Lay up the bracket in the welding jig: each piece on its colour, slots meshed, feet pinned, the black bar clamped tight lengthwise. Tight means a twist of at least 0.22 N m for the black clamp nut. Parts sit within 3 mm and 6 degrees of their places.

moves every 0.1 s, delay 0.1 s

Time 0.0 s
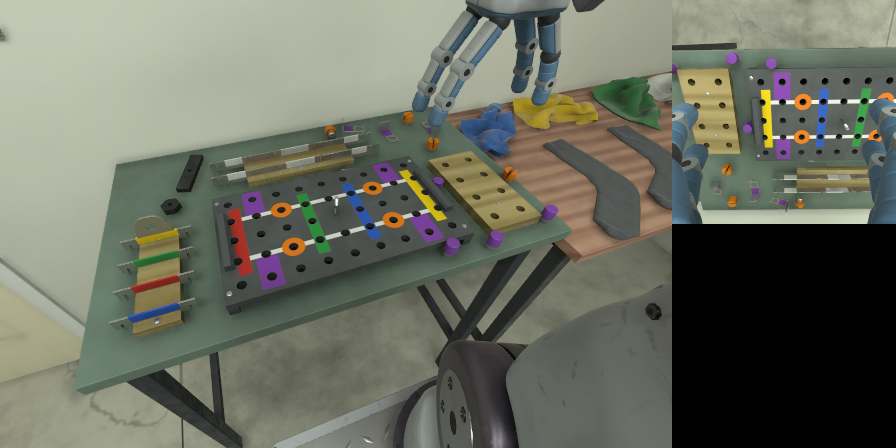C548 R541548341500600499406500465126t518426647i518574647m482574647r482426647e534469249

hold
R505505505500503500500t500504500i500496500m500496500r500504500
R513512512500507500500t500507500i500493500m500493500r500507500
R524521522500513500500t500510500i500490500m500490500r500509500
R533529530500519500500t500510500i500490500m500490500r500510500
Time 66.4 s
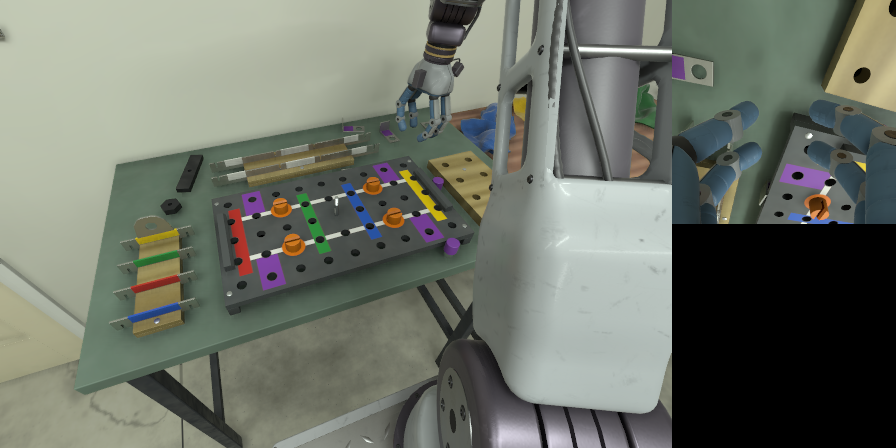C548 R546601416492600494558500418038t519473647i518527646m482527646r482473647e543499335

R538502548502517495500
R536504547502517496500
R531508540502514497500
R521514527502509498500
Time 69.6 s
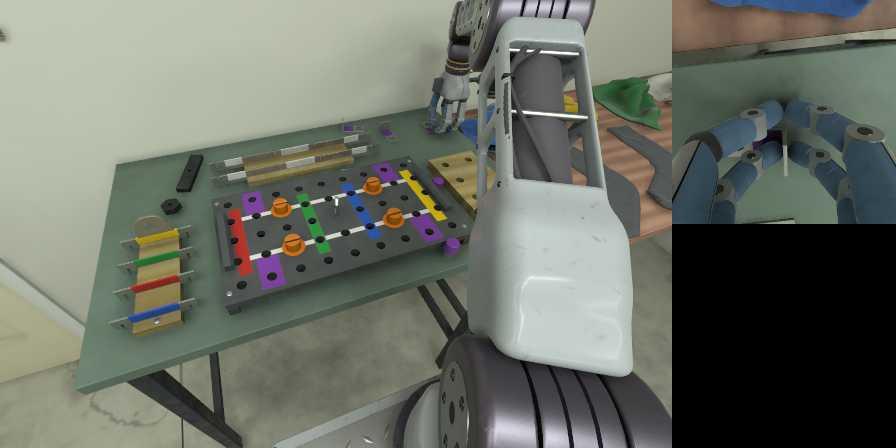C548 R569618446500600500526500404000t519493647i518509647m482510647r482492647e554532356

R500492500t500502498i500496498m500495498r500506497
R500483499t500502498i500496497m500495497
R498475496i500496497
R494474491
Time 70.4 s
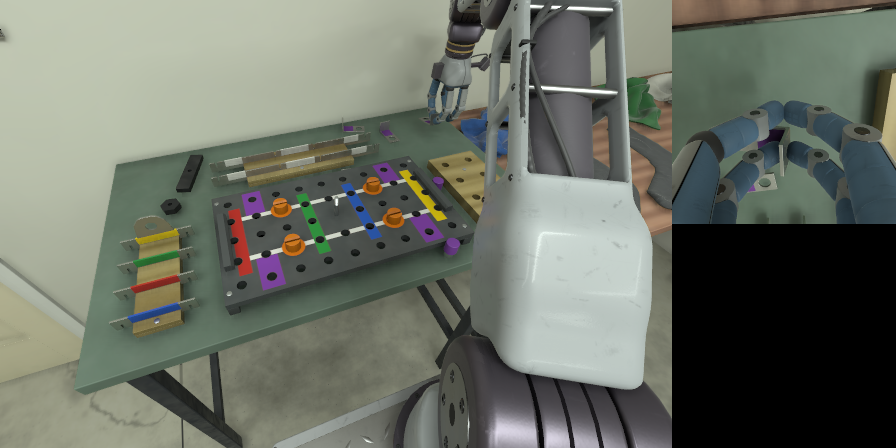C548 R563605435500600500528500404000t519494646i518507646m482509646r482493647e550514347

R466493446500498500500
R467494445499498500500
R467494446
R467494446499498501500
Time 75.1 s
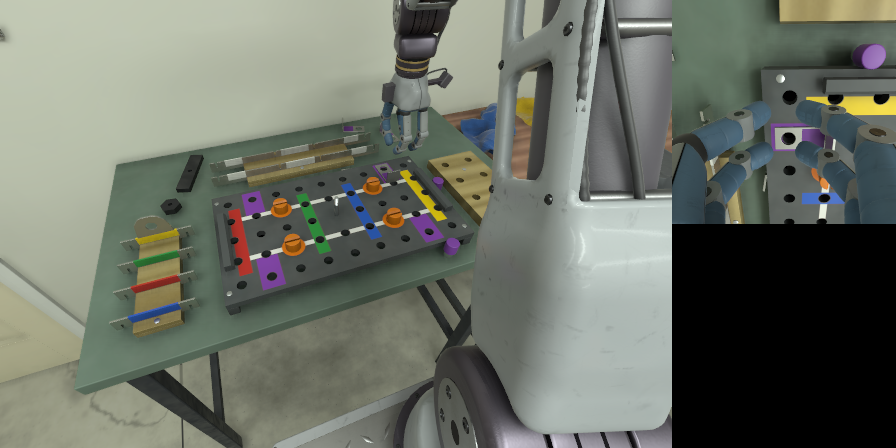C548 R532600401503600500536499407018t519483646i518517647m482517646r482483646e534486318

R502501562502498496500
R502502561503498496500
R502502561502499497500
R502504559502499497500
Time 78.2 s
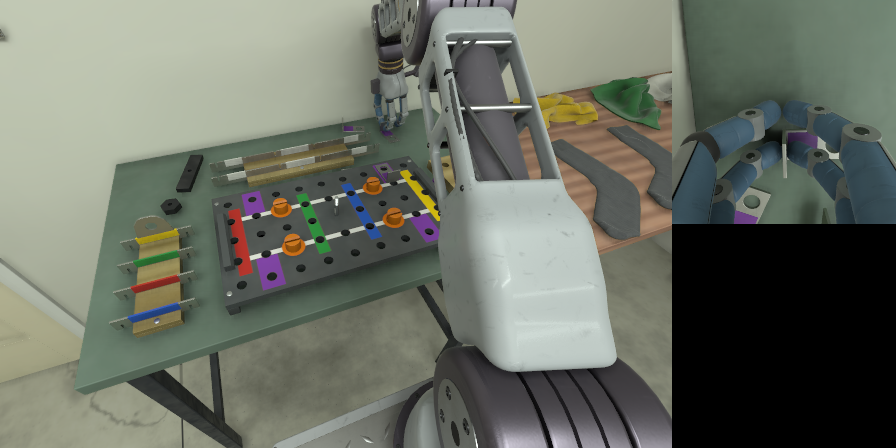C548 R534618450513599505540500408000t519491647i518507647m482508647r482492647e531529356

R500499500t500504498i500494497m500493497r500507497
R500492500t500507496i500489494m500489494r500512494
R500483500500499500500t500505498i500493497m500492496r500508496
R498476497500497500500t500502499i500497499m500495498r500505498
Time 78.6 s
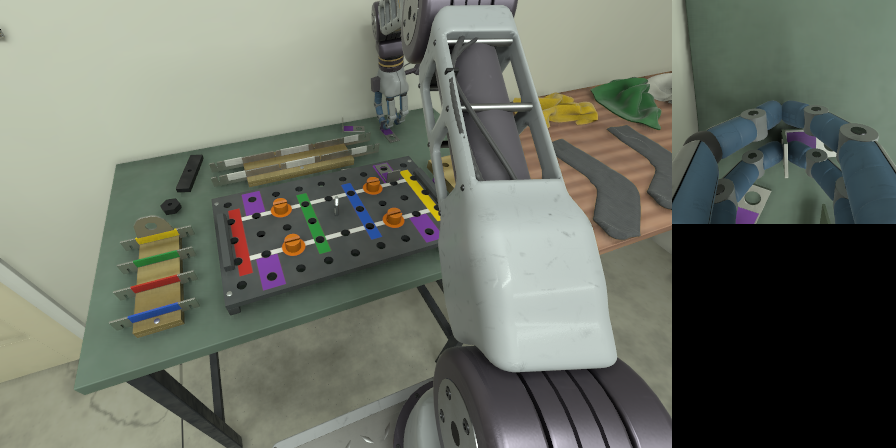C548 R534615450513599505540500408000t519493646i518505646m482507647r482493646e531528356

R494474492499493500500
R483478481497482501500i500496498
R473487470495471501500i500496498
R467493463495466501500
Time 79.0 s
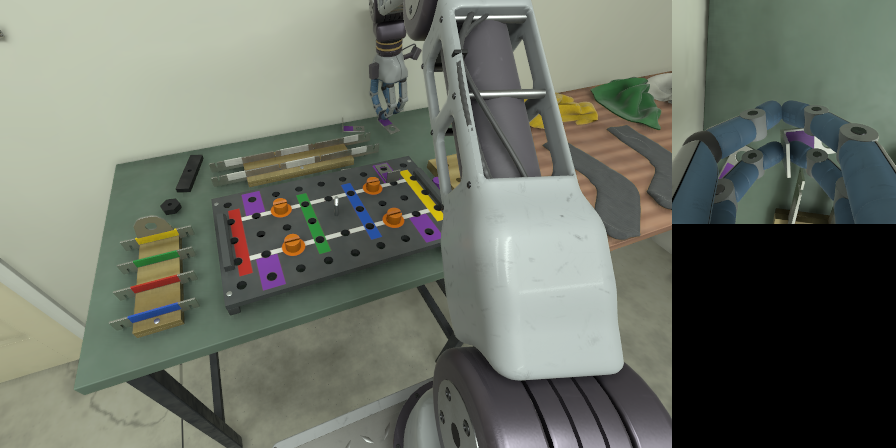C548 R529606444511599505557498418000t519492646i518505646m482508647r482493647e530520352

R466496462495465502500
R467497462496464502500
R467497462496464502500
R467496461496464502500i500497499
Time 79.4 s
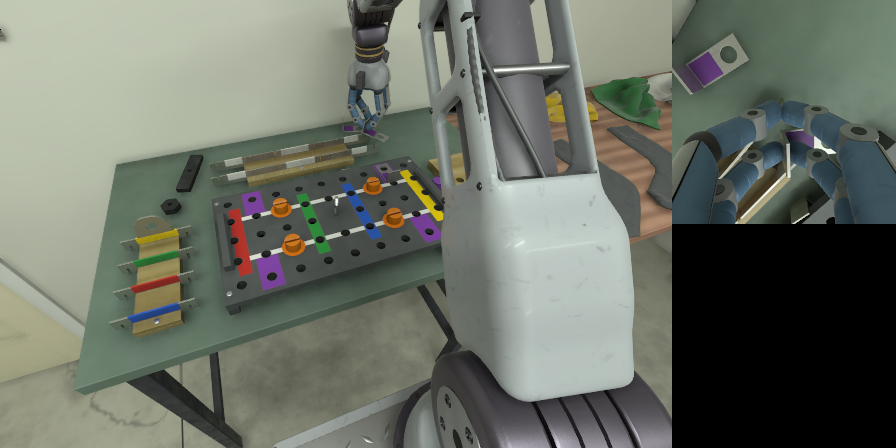C548 R515604428507600503590495458000t519492646i518505646m482508647r482493647e525506341

R467497462496464502500
R467497462497464503500
R467497462498464503500i500497498
R467496462498464503500
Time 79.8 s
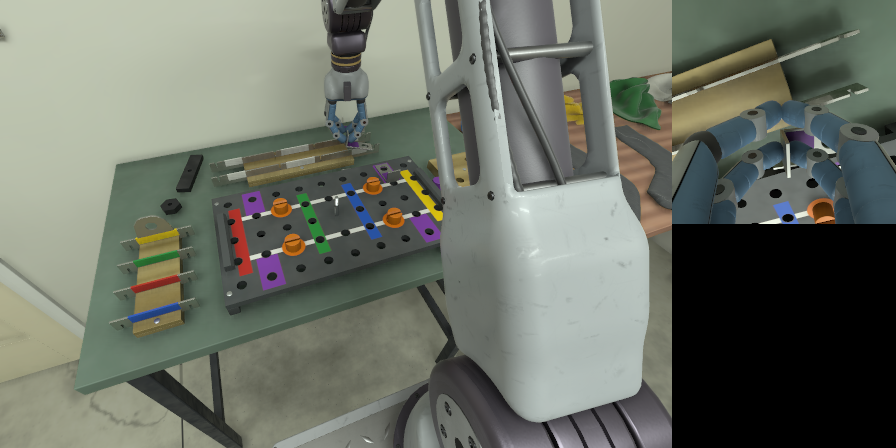C548 R501603411502600501599498510000t519492646i518505646m482508647r482493647e520497331

R467497463498464503500
R467497463499464503500
R467497462499464503500
R467496462500464503500
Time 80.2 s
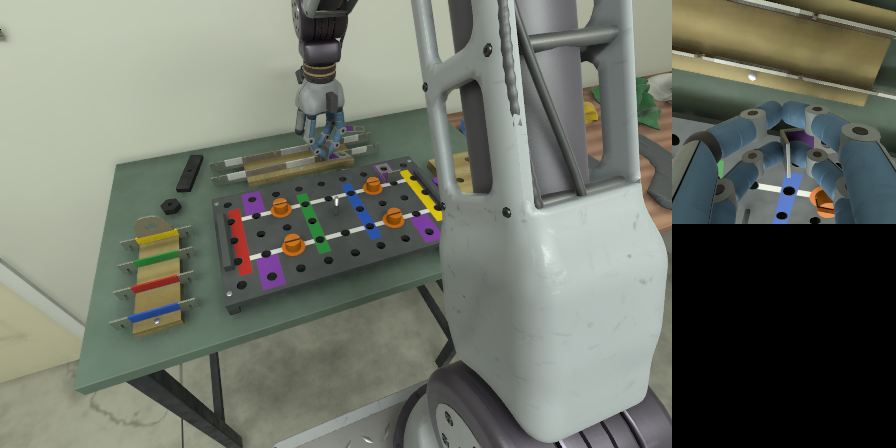C548 R486602395498600500580502559000t519492646i518505646m482508647r482493647e515490321

R467497462500464504500
R467497462500464504500
R467497462500464504500
R467496462501464504500i500496499
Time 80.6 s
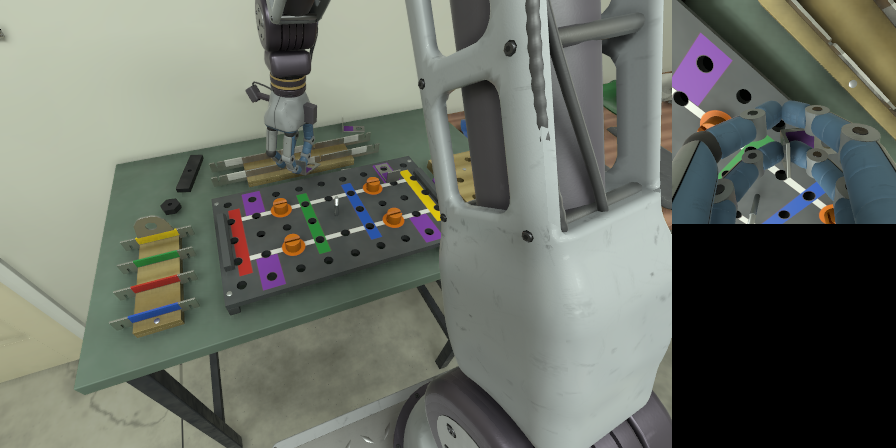C548 R472600378493600498539505592000t519492646i518505646m482508647r482493647e512484311

R468497462502464504500
R468499464502465505500
R470502466502468505500
R478509474502475503500
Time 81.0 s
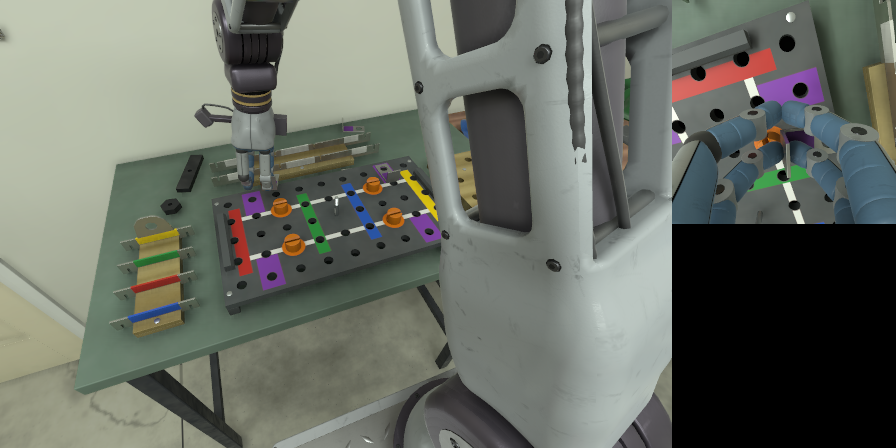C548 R458600362489599496487503599000t519492646i518505646m482508647r482493647e508481303

R486513483501484502500
R493510493500492501500
hold
R500500500
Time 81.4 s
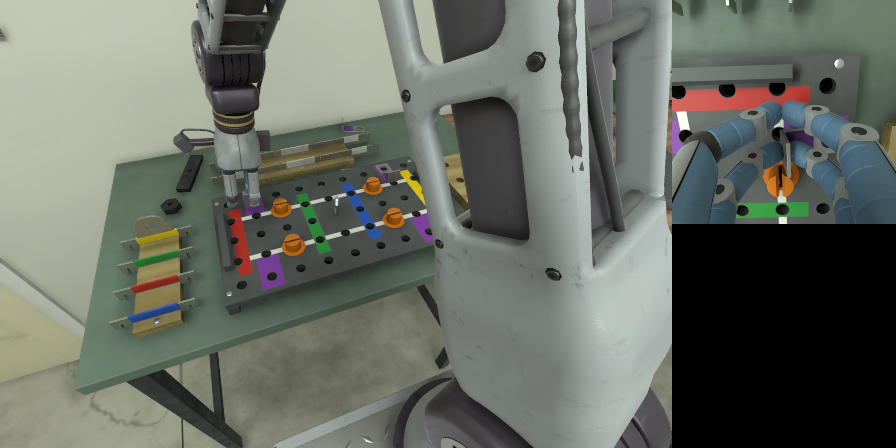C548 R453604356487599495467500594000t519492646i518505646m482508647r482493647e505481301

hold
hold
hold
hold
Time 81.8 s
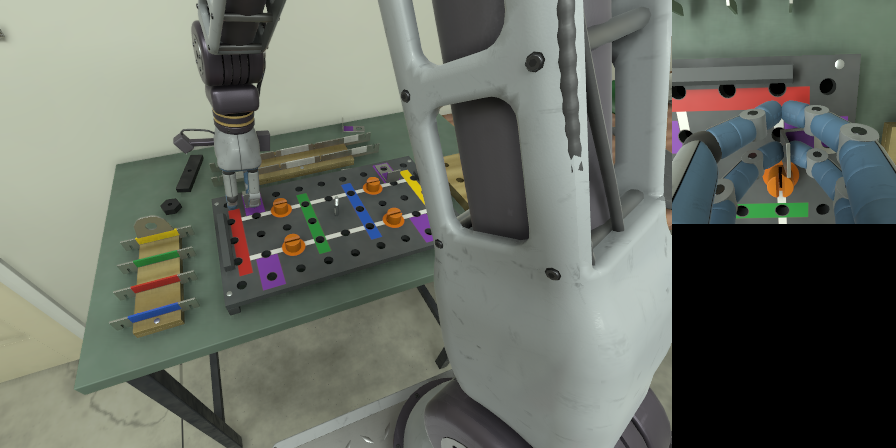C548 R453604356487599495467501594000t519492646i518505646m482508647r482493647e505481301

hold
R500503500i500497498
R500506499
R501508499
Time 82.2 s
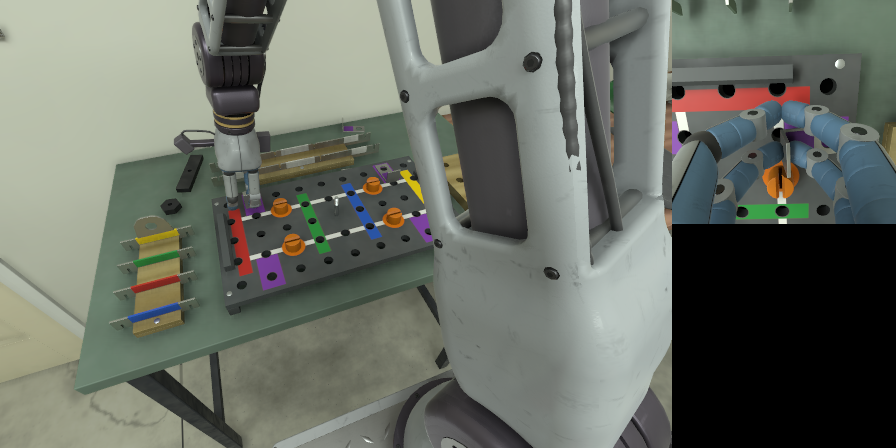C548 R453604356487599495467501594000t519492646i518505646m482508647r482493647e505481302

R501507500
R500507500
R500506500
R500506500
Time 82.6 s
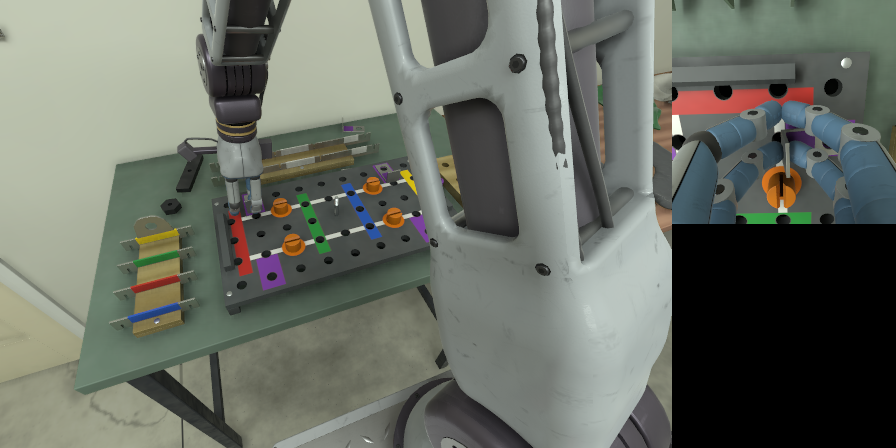C548 R453608356487599495467501594000t519492646i518506646m482508647r482493647e504482303

R500505500
R500503500
hold
Ri500496499r500505498
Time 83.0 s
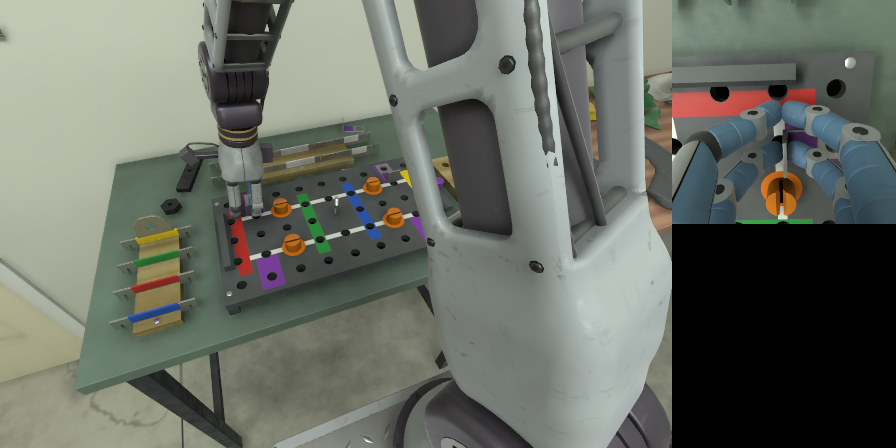C548 R453609356487599495467501594000t519492646i518506646m482508647r482493647e503483304

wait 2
R500499500t500500499i500500499m500498498r500501498
Rt500495500i500506500m500504499r500496499
R500499500t500492501i500510501m500508500r500492500
Ri500509501r500492501
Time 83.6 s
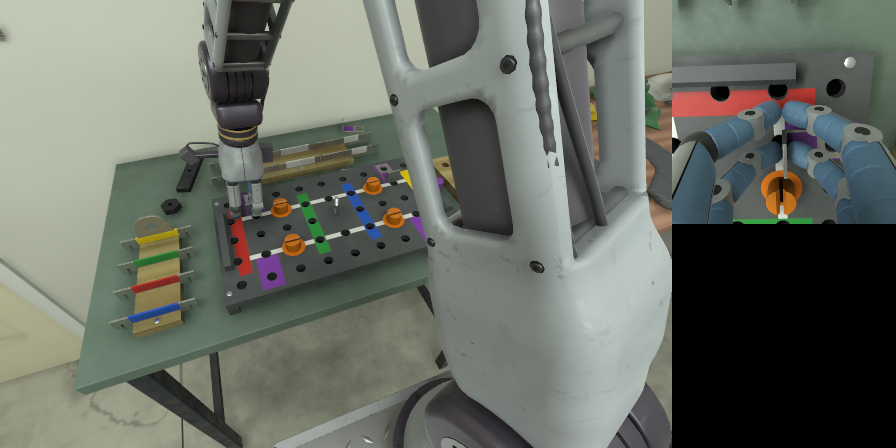C548 R453609356487599495467501594003t519490646i518508646m482510646r482490646e503483304

Rr500495501
hold
R500498500i500502500m500501500r500499500
R500488500t500499500m500501500r500499500
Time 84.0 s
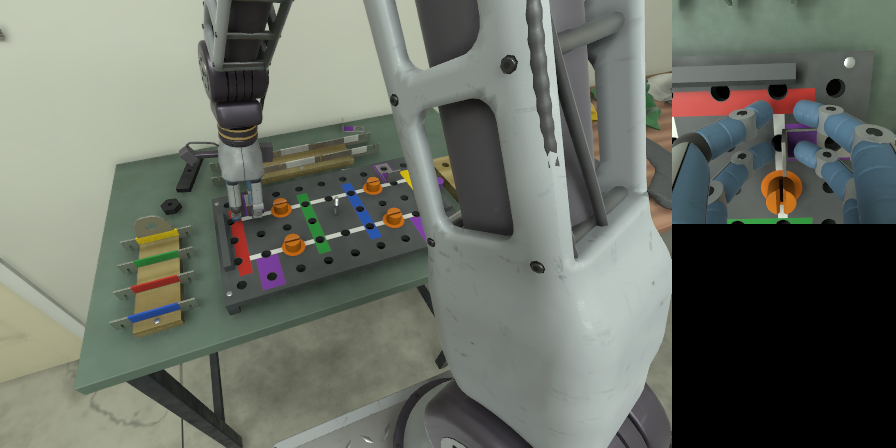C548 R453609356487599495467501594015t519484647i518515647m482516647r482484647e503483304

R502477503501499500500m500501500r500499500
R511476519503493500500
R520483538505485499500
R527492551506480498500
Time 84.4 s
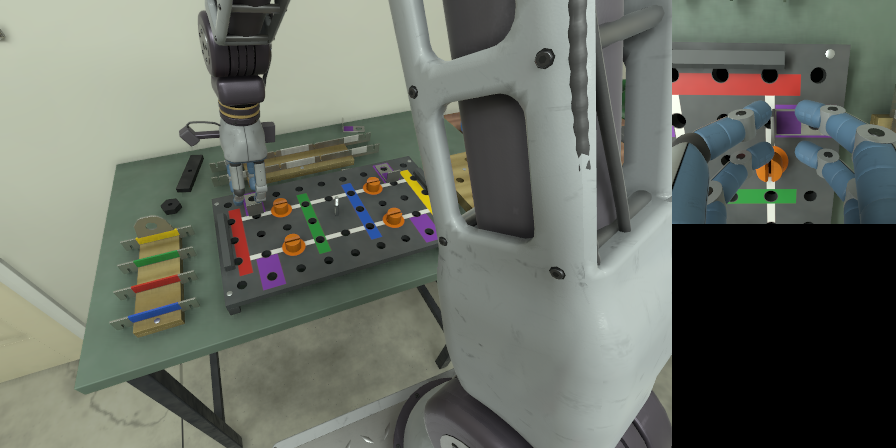C548 R456601361487599497460498592017t519483647i518517647m482517647r482483647e506481301

R530499556507478497500
R532503559508478497500
R532503559508477496500
R532502558508477495500
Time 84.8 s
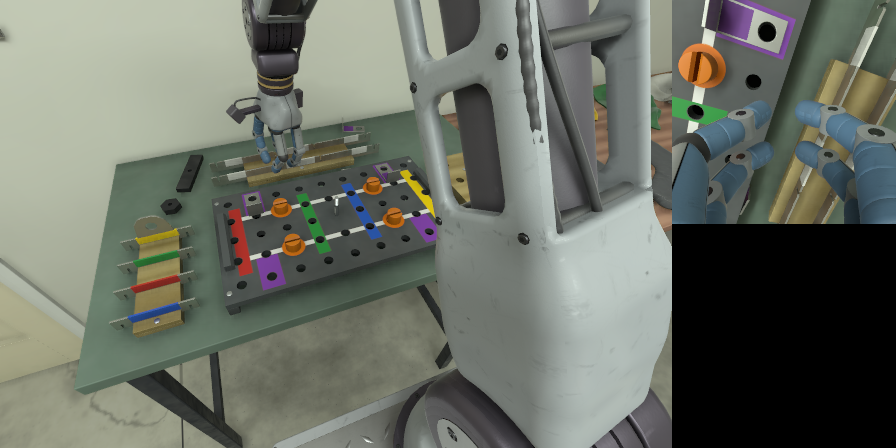C548 R469600386491600503433491574017t519483647i518517647m482517647r482483647e510485311

R531503558508477495500
R531503558507477495500
R531503558507477495500
R531503558507478494500
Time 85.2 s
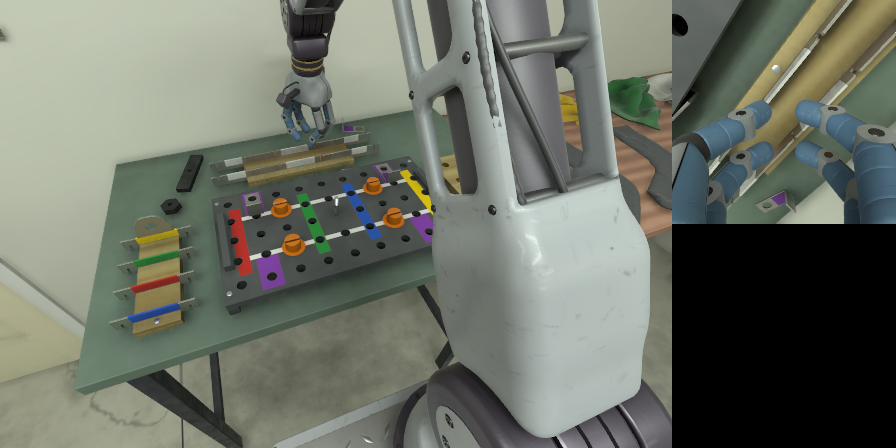C548 R482601411495599511411491546017t519483647i518517647m482517647r482483647e513493324

R531503558507478494500
R530505556506478494500
R528507551506479493500
R521513539505485495500
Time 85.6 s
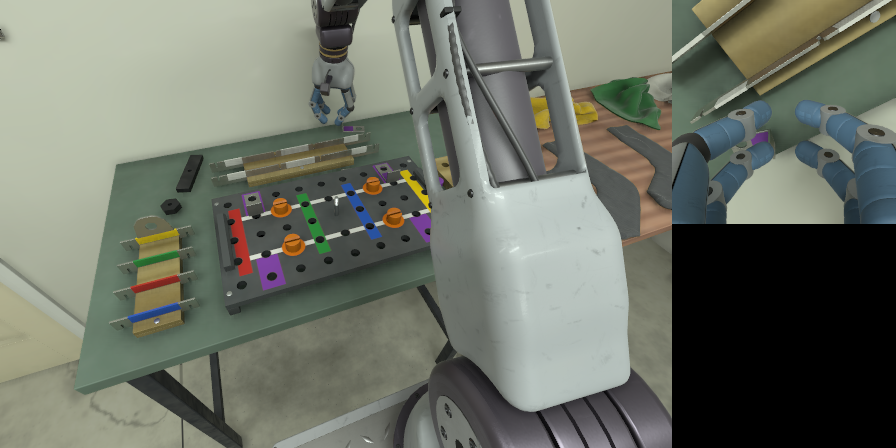C548 R496603435498598518401496514017t519483647i518517647m482517647r482483647e517504337

R513515525503491497500
R506511512502495498500
hold
hold
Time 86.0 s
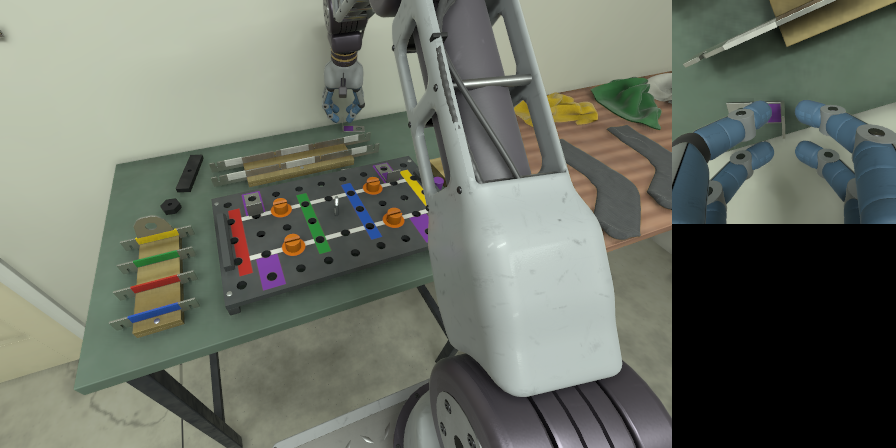C548 R501608445500598522400500501017t519483647i518517647m482517647r482483647e519513345

hold
R500509501
R500518502500501500500
R500522502
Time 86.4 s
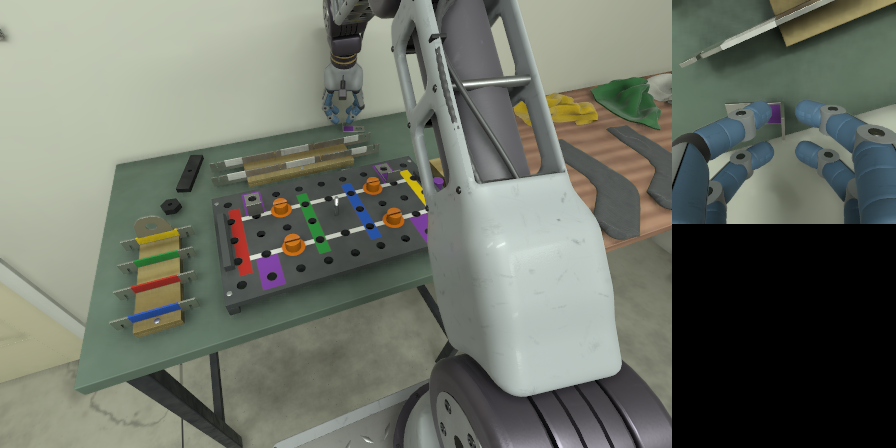C548 R501610445500598522400500501017t519483647i518517647m482517647r482483647e519513345

R500519501
R500517500
R500514500
R500508500
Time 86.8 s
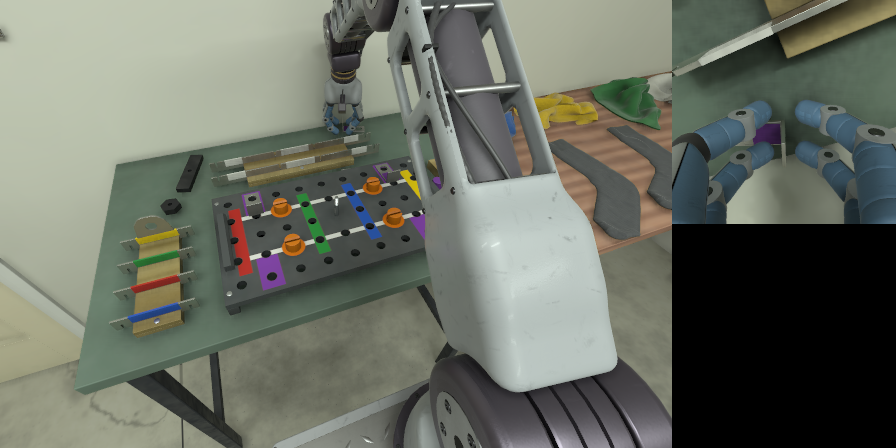C548 R501618446500598522400500502017t519483647i518517647m482517647r482483647e518517348

hold
hold
Rt500504500i500497500m500496500r500504500
Rt500505500i500495500m500495500r500505500
Rt500505500m500495500r500505500
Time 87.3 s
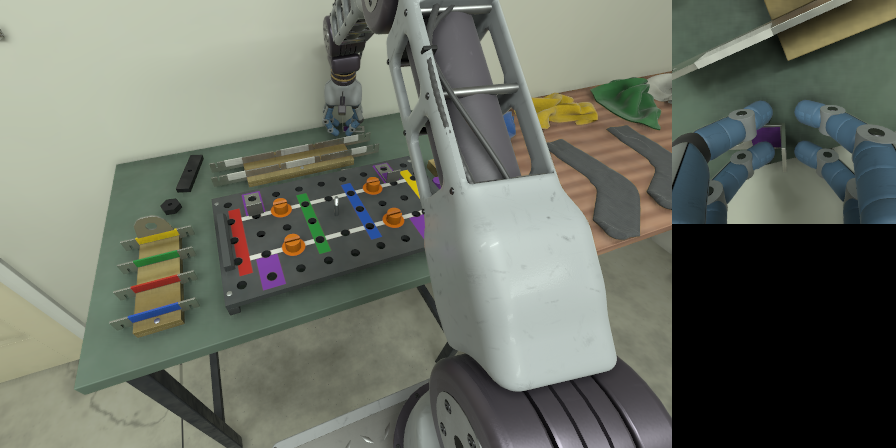C548 R501618446501598522400500502014t519485647i518516647m482515647r482485647e518517348

Rt500505500i500495500m500495500r500506500
Rt500505500i500495500m500495500r500506500
Rt500505500i500495500m500495500r500506500
Rt500505500i500495500m500494500r500505500
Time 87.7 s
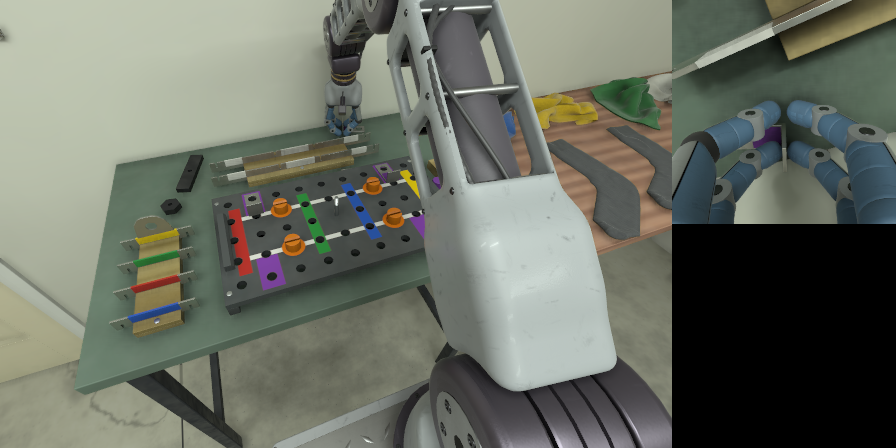C548 R501618446501598522400500502003t519491647i518510646m482509647r482491647e518517348

Rt500504500i500495500m500499499r500501499
Rt500502499i500497499m500495498r500506498
Rt500505497i500492496m500490495r500511495
Rt500507496i500490494m500487494r500514493
Rr500513494
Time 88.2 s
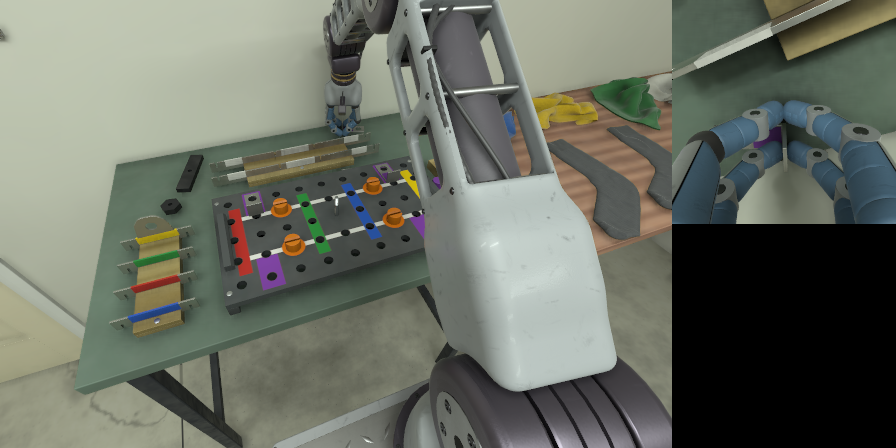C548 R501618446501598522400500502000t518494646i518506646m482508647r482493647e518517348

R500498499
R500489499i500491496
R500477500
R500468500
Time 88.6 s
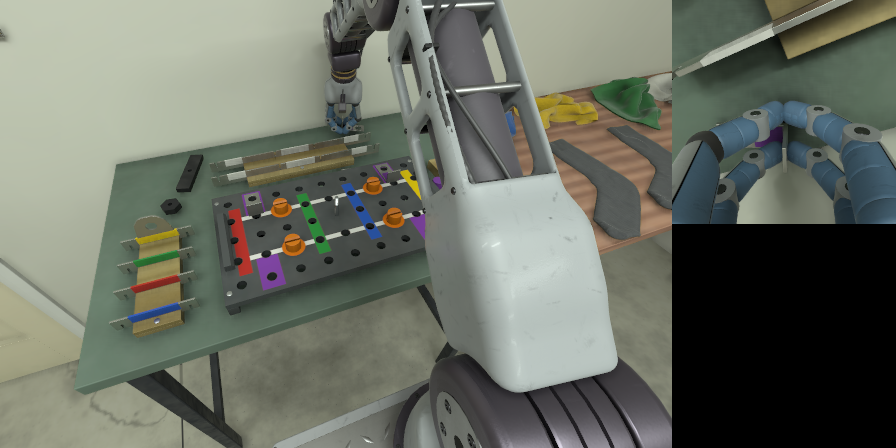C548 R501616445500598522400500502000t518495646i518506645m482508647r482494647e518516348

R497464492500503500500
R491460477499507500500
R485467460498512501500t500503499i500495498m500492497r500508497
R482482448498516501500t500501500i500498500m500494498r500505498
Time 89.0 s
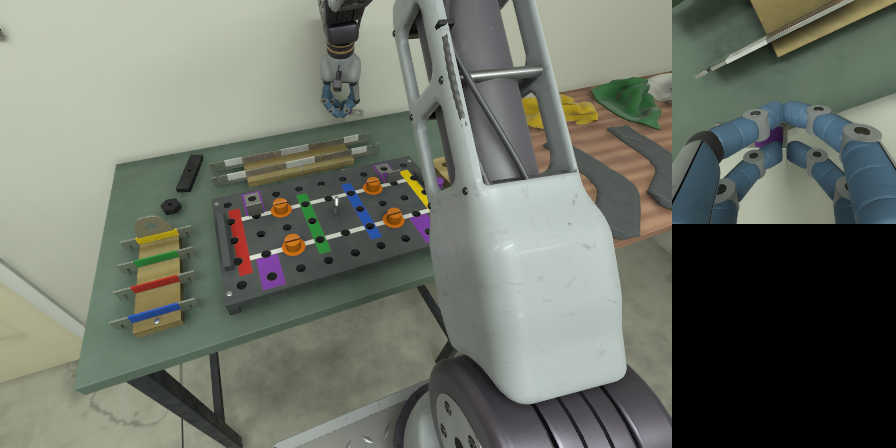C548 R498600439502598521400500509000t518495646i518506645m482508647r482494647e518508341

R480494441498518500500t500500499i500498499
R478499439498518500500t500501499r500506497
R478500438498519501500
R479500438498519500500
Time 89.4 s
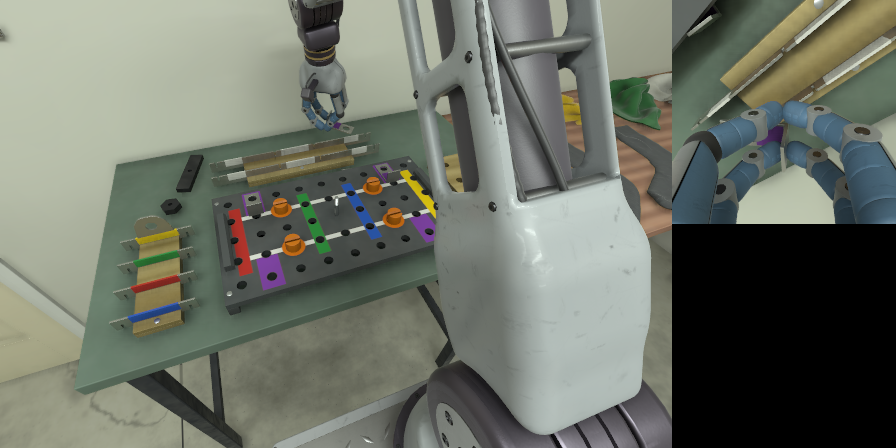C548 R490598414506598518406500534000t518493646i518507646m482508647r482493647e514493325

R479499439499519500500
R478500439499519500500t500502499i500497499
R479500439499519500500
R479500439499519500500
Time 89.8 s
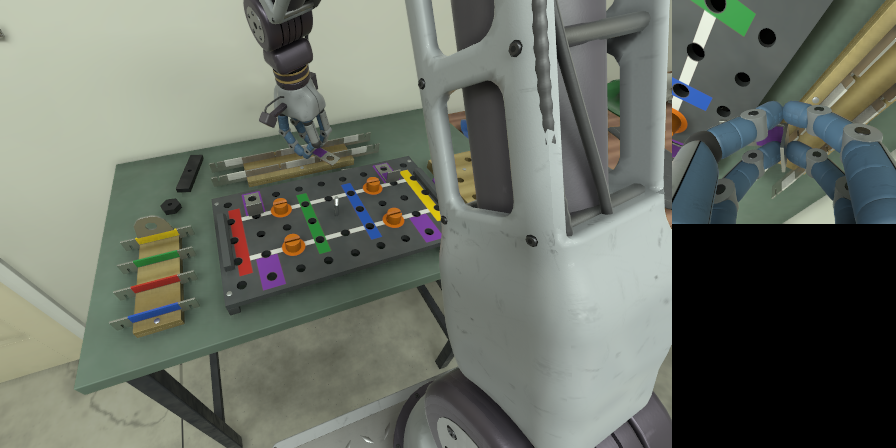C548 R481597387511598515419500559000t518493646i518507646m482508647r482493647e511484310

R479500439499519500500
R478500439499519499500
R478500439500519499500
R478500439500519499500
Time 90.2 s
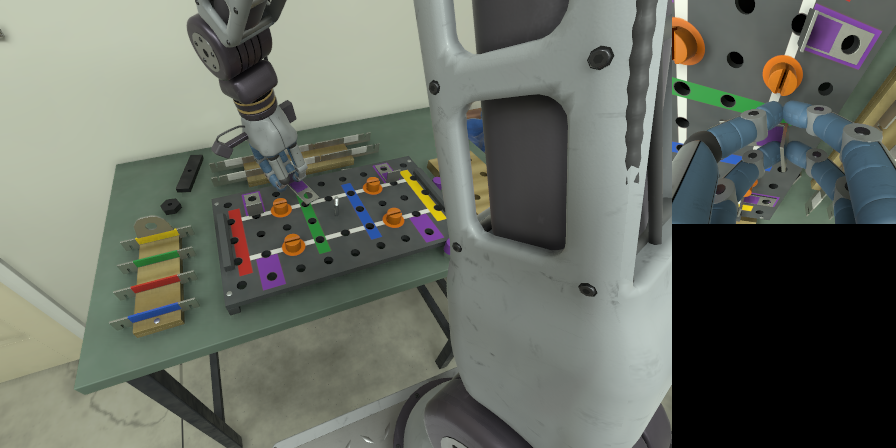C548 R472597361516598512439501579000t518493646i518507646m482508647r482493647e509478297

R479502440500518499500
R480506442500517499500
R484512453500515499500
R489518470500510500500
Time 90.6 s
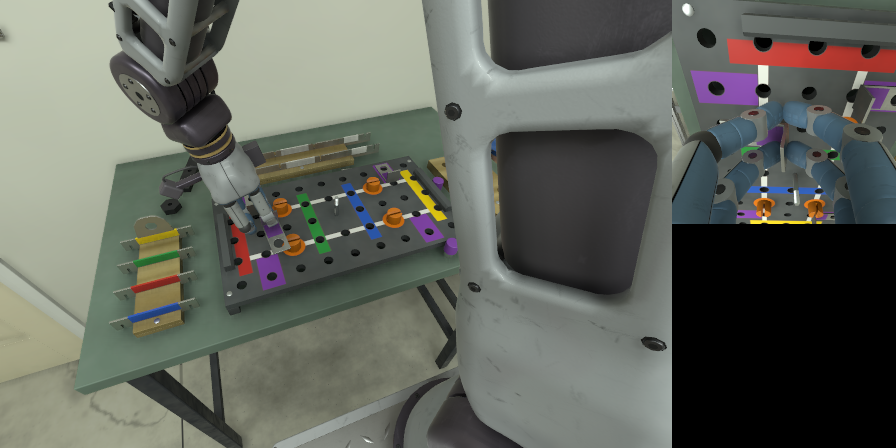C548 R464599336520597509461500592000t518493646i518507646m482508647r482493647e506475286

R494518486499505500500
R498509495
hold
hold
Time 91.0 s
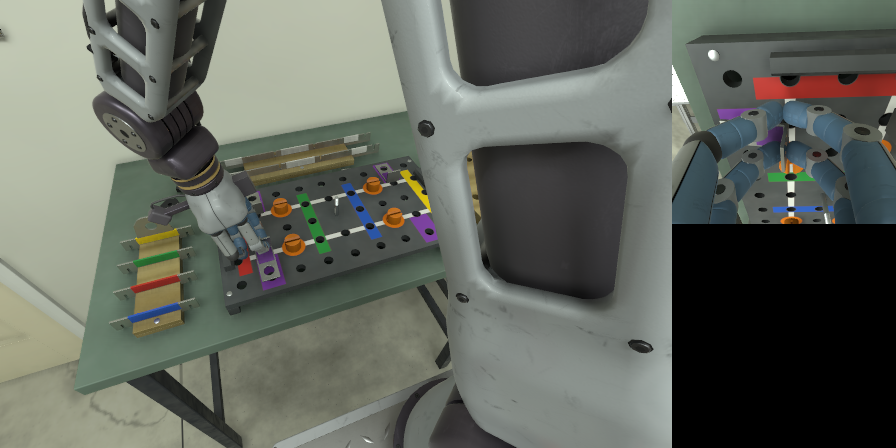C548 R462605330522597507467500594000t518493646i518507646m482508647r482492647e502477285

hold
hold
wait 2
R500503500
R501506500
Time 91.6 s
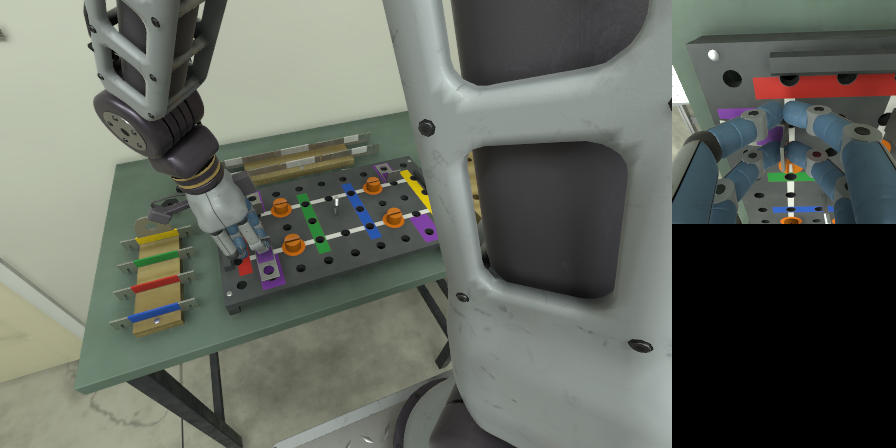C548 R462604330521597507467501594000t518493646i518507646m482508647r482492647e502477285

R501508501500501500500
R501507501
R501507501
R501506500
